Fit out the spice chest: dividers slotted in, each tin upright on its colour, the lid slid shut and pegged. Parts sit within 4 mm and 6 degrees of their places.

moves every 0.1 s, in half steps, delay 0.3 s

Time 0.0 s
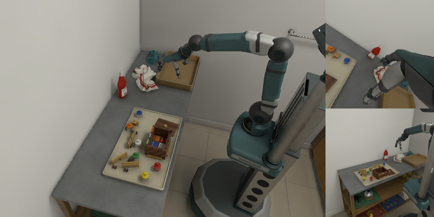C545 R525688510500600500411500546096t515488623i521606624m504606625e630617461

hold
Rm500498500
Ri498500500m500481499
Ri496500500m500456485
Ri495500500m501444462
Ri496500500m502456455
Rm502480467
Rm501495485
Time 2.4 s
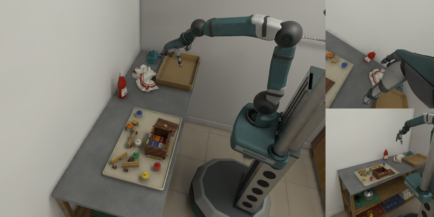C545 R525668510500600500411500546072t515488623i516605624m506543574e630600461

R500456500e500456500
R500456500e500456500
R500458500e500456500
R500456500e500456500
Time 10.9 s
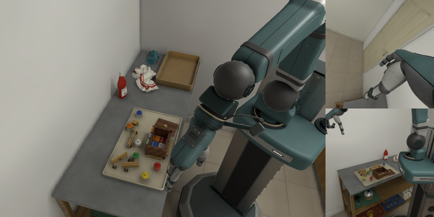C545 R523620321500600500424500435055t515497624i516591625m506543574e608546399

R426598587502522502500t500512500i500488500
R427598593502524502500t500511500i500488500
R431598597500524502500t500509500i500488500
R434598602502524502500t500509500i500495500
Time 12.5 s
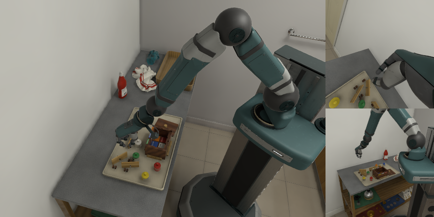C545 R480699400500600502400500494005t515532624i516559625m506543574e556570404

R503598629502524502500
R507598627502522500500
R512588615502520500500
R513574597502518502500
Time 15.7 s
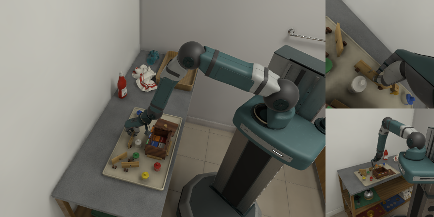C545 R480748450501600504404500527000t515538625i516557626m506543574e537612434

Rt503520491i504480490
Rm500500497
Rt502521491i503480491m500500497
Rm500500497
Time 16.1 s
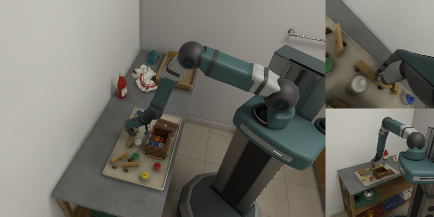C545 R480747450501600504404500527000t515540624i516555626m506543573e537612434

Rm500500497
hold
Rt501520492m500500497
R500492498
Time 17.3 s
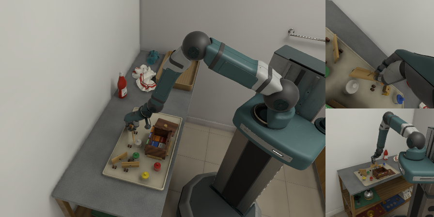C545 R481734450501600504404500527000t513542624i519554626m507545563e540602433

R594488475502500498500
R606498472
R606500472t507519492i501479490
R588502478
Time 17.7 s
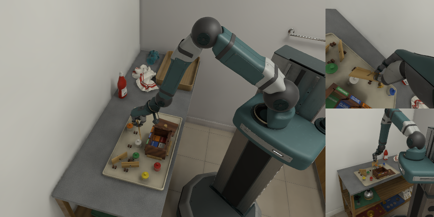C545 R491724447501600505404500527000t514542624i519554626m506545563e546589431

R563506485
R537510491i503480491
R514512497
R504512500
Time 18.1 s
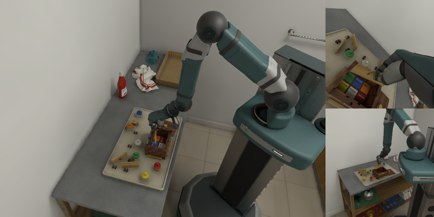C545 R512724442501600506404500527000t515541624i517555625m507545563e549584431

hold
hold
hold
R502504500504498506500
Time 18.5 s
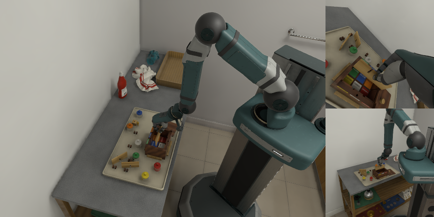C545 R515726441502600506404500527000t516541624i516555625m507545563e548585432

R504508500505498510500
R504512500505500510500
R502512500503500508500
R502512500
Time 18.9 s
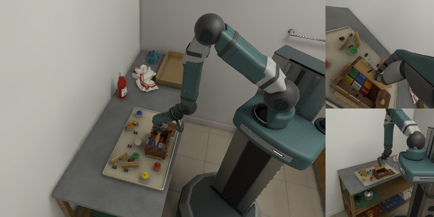C545 R515727441499600507404497527000t516541624i516555625m507545563e548586432

R502512500
R500510500
R500508500
R500512500
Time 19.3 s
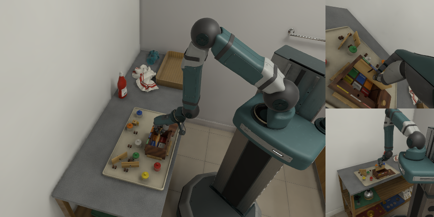C545 R515729441495599509404492526000t516541624i516555625m507545563e546590433

R500514500500500500500
R502514500
R502514500
hold
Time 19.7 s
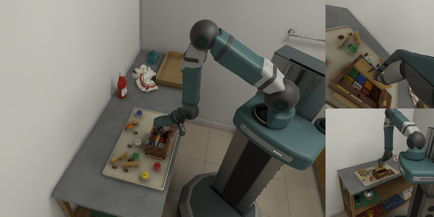C545 R515730442494599509404492526000t516541624i516555625m507545563e545592434

hold
hold
R500510498t505526487i505473486
R500516498t506528486i506472485
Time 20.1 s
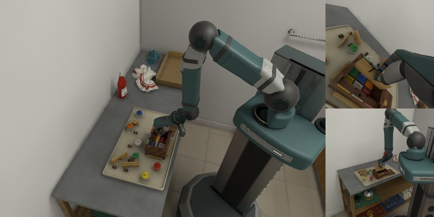C545 R515732442494599509404492527000t516541624i516555625m507545563e544593434

R500524498i506471485
R500534498t506528486
R500540498
R500544498
R500542500
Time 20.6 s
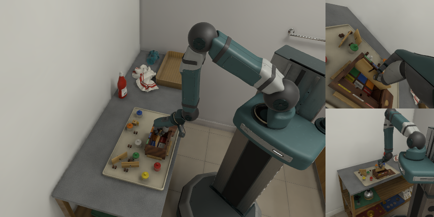C545 R515733442494599509404492527000t515542624i516554625m507545563e543595434

R500536500
R500530500
R500524500
R500524500
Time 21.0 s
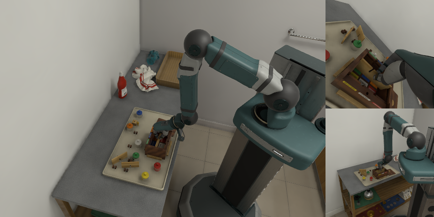C545 R515740441494599509404492526000t515542624i516554625m507545563e541602435

R500522500
R500520500
R500516500
hold
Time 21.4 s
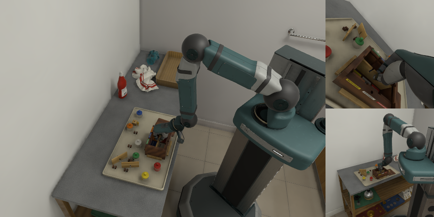C545 R515744441494599509404491526000t515542624i516554625m507545563e540606436

hold
R498500500500500500500
hold
hold
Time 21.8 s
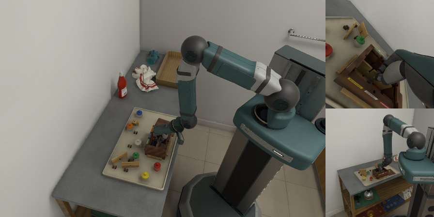C545 R515745441494599509404491526000t516542624i516554625m507545563e539607436

hold
R500500500
hold
hold
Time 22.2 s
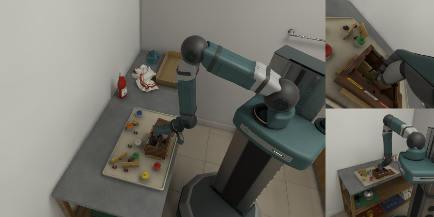C545 R515745441493599509404491526000t516541624i516554625m507545563e539607436

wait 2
R500506500t503515494i503484493
R500512500t501500500i500499500
Rt500498500i500502500
Rt500496500i499504500
Rt500496500i499504500
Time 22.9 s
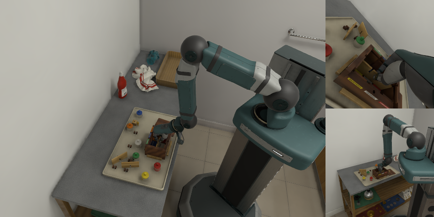C545 R515745441493599509404491526000t516541624i516554625m507545563e539607436

hold
R502500500t500497500i500502500m500500502
Rm500501504
Rt500498500m500499505
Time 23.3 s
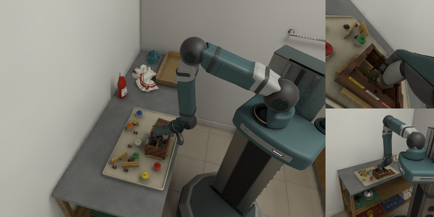C545 R515747441494599509404491526000t515538624i516558626m507545563e539609436

R500494500m500498507
R500486500m500499505
R498476498t500499500
R498468498m500500502
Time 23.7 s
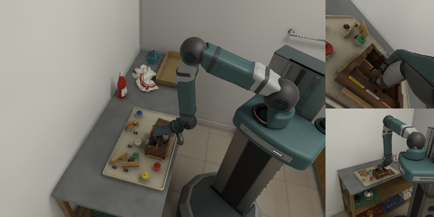C545 R515747441494599509404491526003t515535624i516560626m507545566e539609436

R498472498m500500502
R498482498
R498492498m500500502
R500498500500500498500
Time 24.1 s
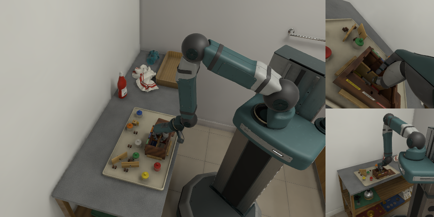C545 R515742441493599509404491526003t515534624i516560626m507544571e540604435

R500500500
R500500500500500500500
Rt500504500i500495500
hold
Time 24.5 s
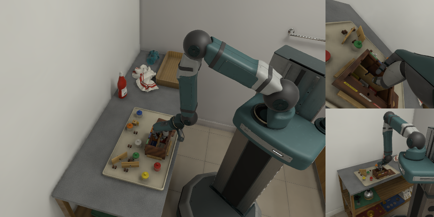C545 R515740441494599509404492526003t515533624i516560626m507544573e541601435

Ri501494500
Rt500504500i501494499
hold
Rt500504500
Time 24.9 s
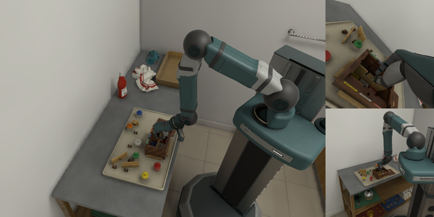C545 R515740441494599509404492526000t515536624i516556626m507544574e541601435

Rt500504500i500498500
Rt500502500i500499500
R500502500t500508497i501492497m500500499
Rt501511496i502488496m500500497
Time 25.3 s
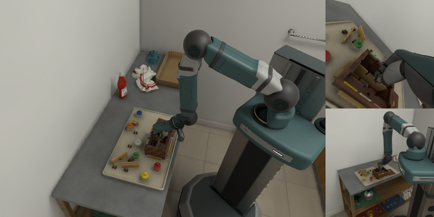C545 R515740441494599509404492526000t515539624i517552625m507544574e541601435

Rt500504499i501495499
Rm500500497
Ri501496499m500500497
Rm500500497
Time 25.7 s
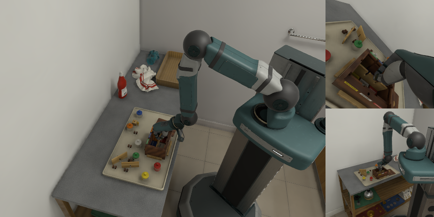C545 R515740441494599509404492526000t515541624i517551625m507544572e541602435

R498500498492508495500t501505498
R496502498485514491500
R496510498487512491500
R498516498492508495500
R500518498496504498500t500504499
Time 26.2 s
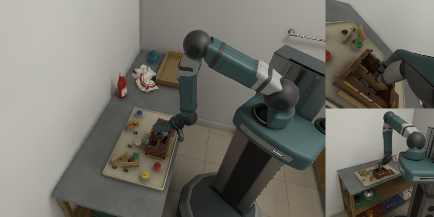C545 R515740441495600507404493528000t515540625i517551626m507544568e541601435

R500514500
R502512498t501506498i501495498m500500501
Rt501507498m500500502
hold
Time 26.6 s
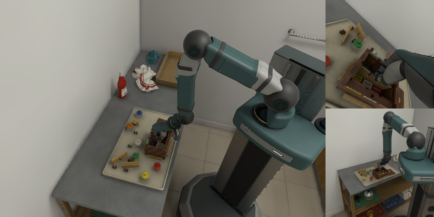C545 R514742440499600500406499535000t515541624i517550625m507544568e541602435

Rt501507498
R502508498
R502490498
R502470498
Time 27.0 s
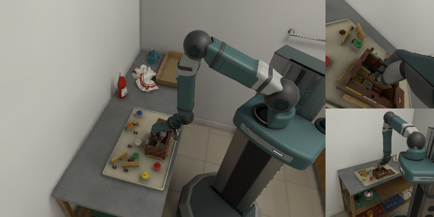C545 R514742440499600500406499535000t515541624i518550625m507544570e541602435

R502456500t501507498i500493498
R502452500t502508498i501492498
R500468500t502509497i501490496
Rt503510497i502489496m500500499
